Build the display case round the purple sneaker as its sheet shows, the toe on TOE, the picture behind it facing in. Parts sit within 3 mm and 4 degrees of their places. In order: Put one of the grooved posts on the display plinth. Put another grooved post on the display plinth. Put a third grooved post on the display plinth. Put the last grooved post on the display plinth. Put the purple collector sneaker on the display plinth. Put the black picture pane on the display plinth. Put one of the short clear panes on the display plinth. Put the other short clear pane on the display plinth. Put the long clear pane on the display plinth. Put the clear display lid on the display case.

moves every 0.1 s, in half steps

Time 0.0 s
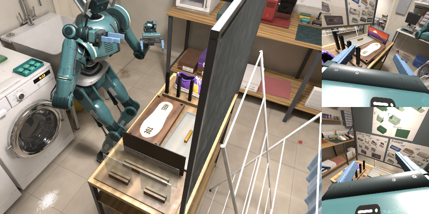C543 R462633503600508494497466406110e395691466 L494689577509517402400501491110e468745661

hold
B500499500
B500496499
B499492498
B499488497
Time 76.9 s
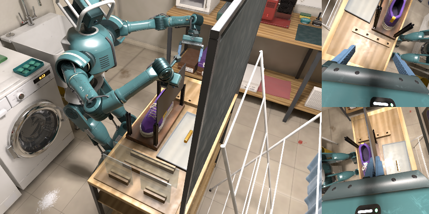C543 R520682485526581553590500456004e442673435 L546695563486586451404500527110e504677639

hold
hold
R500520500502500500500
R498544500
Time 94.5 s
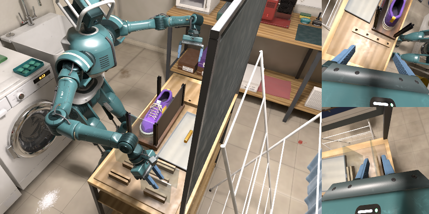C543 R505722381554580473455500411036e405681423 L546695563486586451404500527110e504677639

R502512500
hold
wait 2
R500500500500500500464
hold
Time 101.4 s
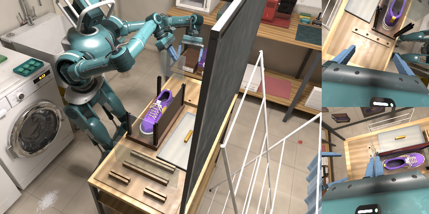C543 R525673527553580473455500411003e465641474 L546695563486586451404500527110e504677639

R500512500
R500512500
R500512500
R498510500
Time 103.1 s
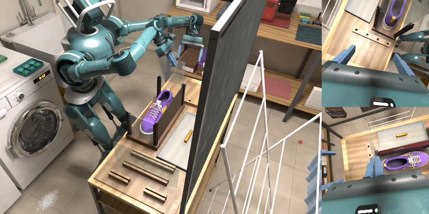C543 R525682527553580473455500411003e467645473 L546695563486586451404500527110e504677639

R500544500
R500564500
R500572500502500500500
R498578500
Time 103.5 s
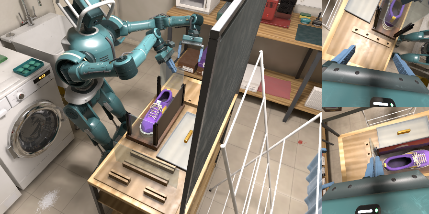C543 R525694527553580473455500411003e469651472 L546695563486586451404500527110e504677639

R498578500
R500576500
R500570502
R500554500
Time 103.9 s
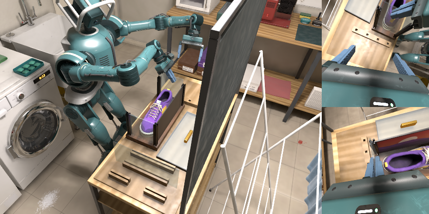C543 R525710527553580473455500411003e471659472 L546695563486586451404500527110e504677639

R498536500
R498524500e502506502
R500520500e503504504
hold
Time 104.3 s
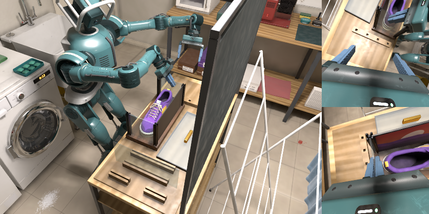C543 R525716527554580473455500411003e471661472 L546695563486586451404500527110e504677639

R500504500
hold
hold
R500502500500500500515
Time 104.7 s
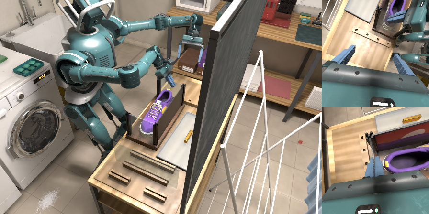C543 R525716527553580473455500411005e472661472 L545695563486586451404500527110e504677639

hold
hold
hold
hold
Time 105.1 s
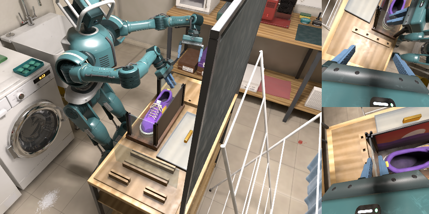C543 R525717527553580473455500411018e472661472 L546695563486586451404500527110e504677639

hold
hold
R498478502500500500518
R494452501
R489424496
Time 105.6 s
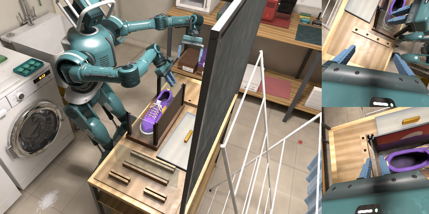C543 R525712527554580473455500411028e471659472 L546695563486586451404500527110e504677639

R485410484
R477420457
R471442425
R468470404
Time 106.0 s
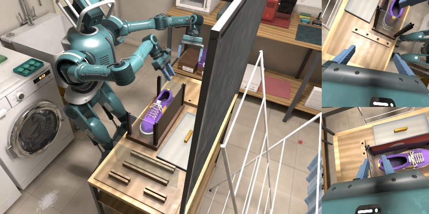C543 R520696519554580474455501411036e465652463 L546695563486586451404500527110e504677639

R468490395500500502500e436502410
R468500394e429506413
R468500392
R468500392
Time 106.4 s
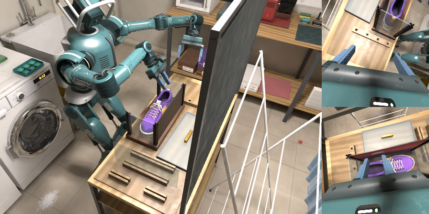C543 R513695496553580474455501411036e450653444 L546695563486586451404500527110e504677639

R468500394
R468502394
R468502394500500502500
R468500392e400522454
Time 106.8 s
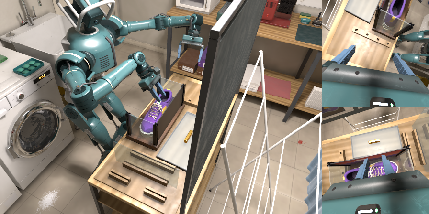C543 R508695477553581474455501411036e431659430 L546695563486586451404500527110e504677639

R468500394
R468500394500502502500
R468500394
R470500393
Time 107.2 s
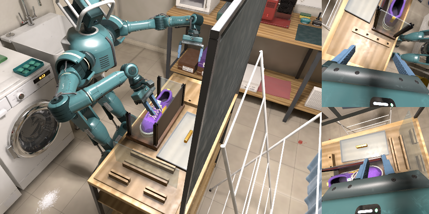C543 R500695451552581474455501411036e411665424 L546695563486586451404500527110e504677639

R468500394
R468500392
R468500392
R470508395500500502500
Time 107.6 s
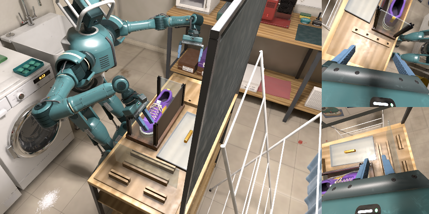C543 R493695429552581474455501411036e395671423 L545695563486586451404500527110e504677639

R475520401
R484540421
R492556445
R502568469
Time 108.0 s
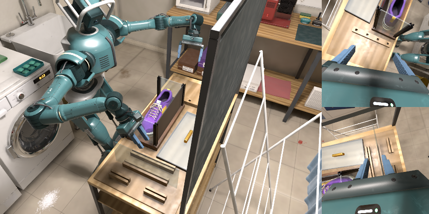C543 R489703412552582475455501411036e388674423 L545695563486586451404500527110e504677639

R508574483
R511578492
R511576494
R510564497
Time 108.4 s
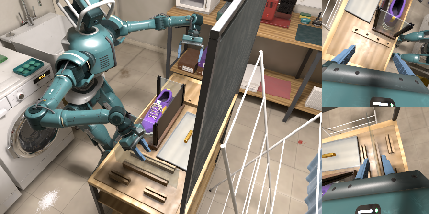C543 R491718409551582474455500411036e389675423 L546695563486586451404500527110e504677639

R506548497
R504528499
R502512500
hold
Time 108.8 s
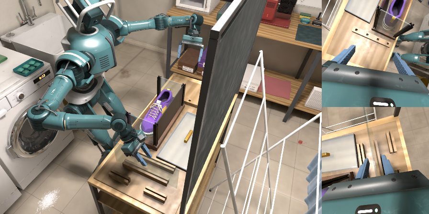C543 R492725408551582474455500411036e390676423 L546695563486586451404500527110e504677639

hold
hold
R500498500500500500464
hold
hold
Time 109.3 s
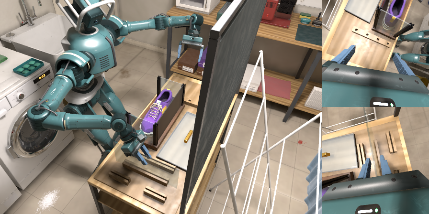C543 R492725408551582474455500411022e390676423 L546695563486586451404500527110e504677639

hold
hold
hold
hold
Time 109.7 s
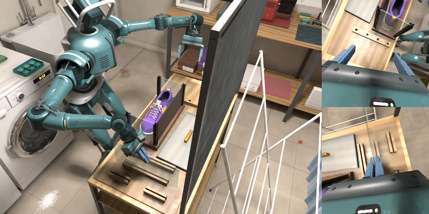C543 R492725408551582474455500411004e389676423 L546695563486586451404500527110e504677639

hold
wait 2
R500480500
R500456500
R500428500
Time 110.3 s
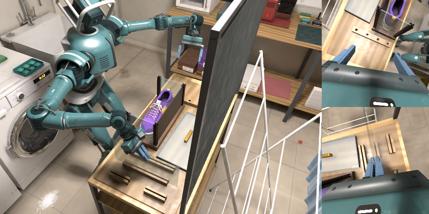C543 R492720408551582474455500411004e389676423 L546695563486586451404500527110e504677639

R500414502500498500500
R502400502500492500500
R502394502500484500500
R503392504500474498500
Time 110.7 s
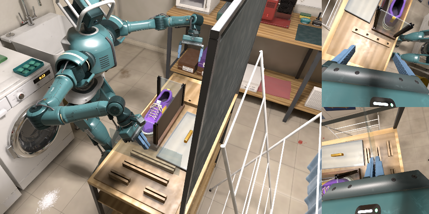C543 R492699409553582479462501407004e391674423 L546695563486586451404500527110e504677639

R503392506500466498500e514476500 Le502500500
R503392508498462500500e520472501
R501396510498462500500e526470500
R499410522500462498500
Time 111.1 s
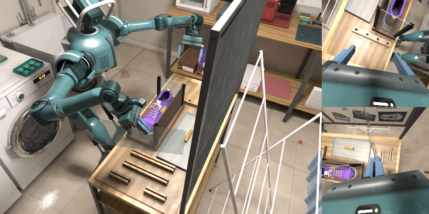C543 R493677411557582494489500401004e395668423 L546695563486586451404500527110e504677639

R500424538500462498500
R498444557500464500500
R499462577500464500500
R498480593500462500500
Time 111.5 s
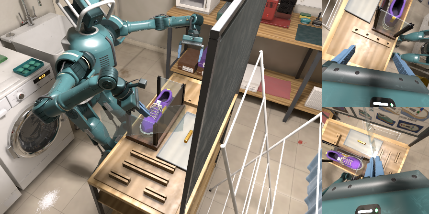C543 R492667425557581510516500401004e399665423 L546695563486586451404500527110e504677639

R495492606500462500500
R494498610500462500500
R494500612500462500500
R494500612502462500500
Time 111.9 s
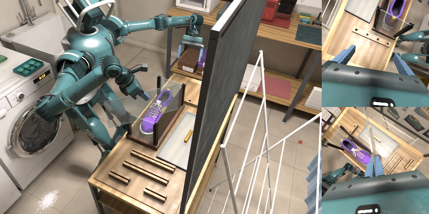C543 R491666448553581524543499410004e401664423 L546695563486586451404500527110e504677639

R493500614502462500500e519484503
R492498612500462500500
R492498612500462500500
R492500610500462502500
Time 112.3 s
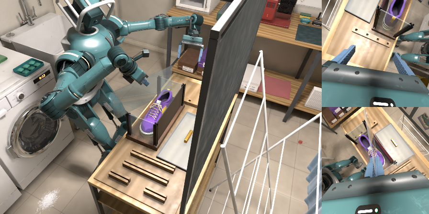C543 R490666471544581538566499425004e406661424 L546695563486586451404500527110e504677638

R492500610500462500500
R492500608502462500500
R493500600502462500500e546478513
R492502586500464500500
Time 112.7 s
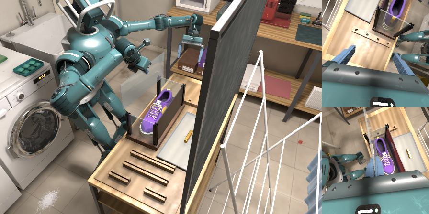C543 R488666491534581548582500443004e416657426 L546695563486586451404500527110e504677638

R492504570500470500500
R496510553502482500500
R498514539
R499512520500500500500
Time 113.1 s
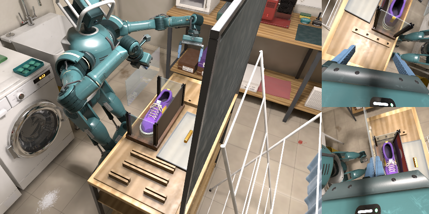C543 R487669504527581552589499455004e423655428 L546695563486586451404500527110e504677638

R499510506
R500506500
R500506498
R500504500
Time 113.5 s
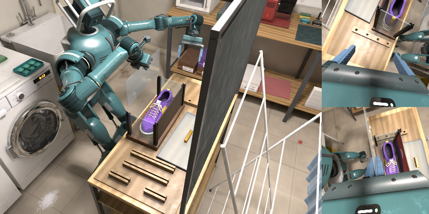C543 R487670504526581552589500455004e423656428 L546695563486586451404500527110e504677638

R500504500
R500502500
R500502498
hold
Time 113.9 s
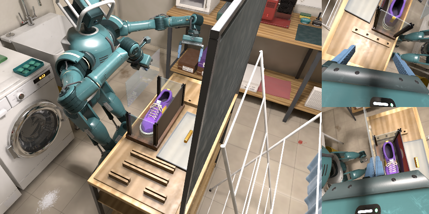C543 R487671504527581552589500455004e423656428 L546695563486586451404500527110e504677638

R500500500
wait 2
R500500500
R500504500
R500508500
R500510500
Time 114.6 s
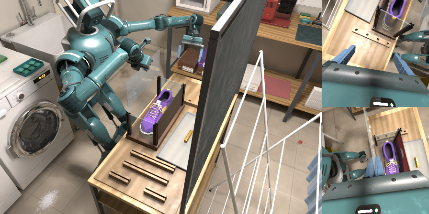C543 R488672504527581552589499455004e423657428 L546695563486586451404500527110e504677639

R500510500
R500512500
R500512500
R500510500500498500500
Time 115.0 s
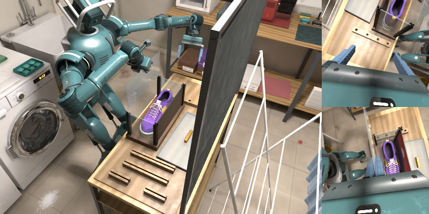C543 R488675504527581552589500455004e423658428 L546695563486586451404500527110e504677639

R500510500
R500510500
R498510500
R498510500
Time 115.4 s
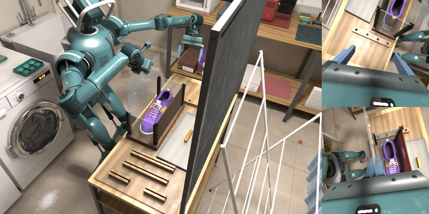C543 R488677504526581552590499456004e422659427 L546695563486586451404500527110e504677638

R500512500
R500512500
R500510500
R500510500
